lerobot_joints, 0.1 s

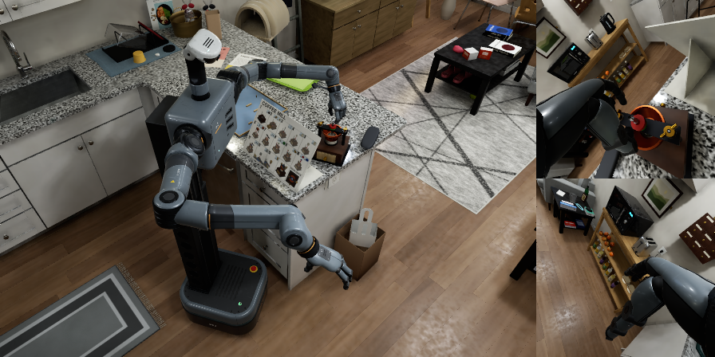R joints 52 93 -52 98 86 -51 20, 627 -446 399, 0 0 -100, 100 7 0, 96, tips 16 -13 122, 29 106 123, 6 107 124, -18 107 121. L joints -2 70 4 84 102 -72 -64, 472 532 220, -1 1 -100, -63 77 1, 28, tips 17 -16 108, 27 -77 109, 6 -44 74, -13 -40 67. Torso joints 925. Base. Camera 686 -1133 1494, -23 66 -71, 95 30 -2
{"right_j1.pos": 52.1, "right_j2.pos": 92.6, "right_j3.pos": -52.4, "right_j4.pos": 97.8, "right_j5.pos": 85.9, "right_j6.pos": -50.9, "right_j7.pos": 19.6, "right_grip.pos": 100, "right_thumb_x.pos": 16.5, "right_thumb_y.pos": -12.9, "right_thumb_z.pos": 121.8, "right_index_x.pos": 29.1, "right_index_y.pos": 106.0, "right_index_z.pos": 123.5, "right_middle_x.pos": 5.6, "right_middle_y.pos": 106.8, "right_middle_z.pos": 124.4, "right_ring_x.pos": -18.0, "right_ring_y.pos": 106.9, "right_ring_z.pos": 121.0, "left_j1.pos": -1.8, "left_j2.pos": 70.1, "left_j3.pos": 4.5, "left_j4.pos": 83.6, "left_j5.pos": 102.3, "left_j6.pos": -72.3, "left_j7.pos": -63.7, "left_grip.pos": 29, "left_thumb_x.pos": 16.9, "left_thumb_y.pos": -16.1, "left_thumb_z.pos": 107.7, "left_index_x.pos": 26.7, "left_index_y.pos": -76.8, "left_index_z.pos": 109.3, "left_middle_x.pos": 5.6, "left_middle_y.pos": -44.1, "left_middle_z.pos": 74.4, "left_ring_x.pos": -13.1, "left_ring_y.pos": -40.2, "left_ring_z.pos": 66.7, "t1.pos": 925.4, "forward.pos": 0.0, "left.pos": 0.0, "turn_left.pos": 0.0}

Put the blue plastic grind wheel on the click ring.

{"right_j1.pos": 52.1, "right_j2.pos": 92.6, "right_j3.pos": -52.4, "right_j4.pos": 97.8, "right_j5.pos": 86.0, "right_j6.pos": -50.8, "right_j7.pos": 19.6, "right_grip.pos": 100, "right_thumb_x.pos": 16.7, "right_thumb_y.pos": -12.4, "right_thumb_z.pos": 122.0, "right_index_x.pos": 29.4, "right_index_y.pos": 106.5, "right_index_z.pos": 123.1, "right_middle_x.pos": 5.6, "right_middle_y.pos": 106.8, "right_middle_z.pos": 124.5, "right_ring_x.pos": -17.6, "right_ring_y.pos": 106.9, "right_ring_z.pos": 121.0, "left_j1.pos": -1.7, "left_j2.pos": 70.0, "left_j3.pos": 4.4, "left_j4.pos": 83.7, "left_j5.pos": 102.2, "left_j6.pos": -72.3, "left_j7.pos": -63.6, "left_grip.pos": 29, "left_thumb_x.pos": 17.0, "left_thumb_y.pos": -16.0, "left_thumb_z.pos": 107.7, "left_index_x.pos": 27.0, "left_index_y.pos": -76.8, "left_index_z.pos": 109.2, "left_middle_x.pos": 5.6, "left_middle_y.pos": -44.1, "left_middle_z.pos": 74.6, "left_ring_x.pos": -13.1, "left_ring_y.pos": -40.2, "left_ring_z.pos": 66.8, "t1.pos": 925.4, "forward.pos": 0.0, "left.pos": 0.0, "turn_left.pos": 0.0}
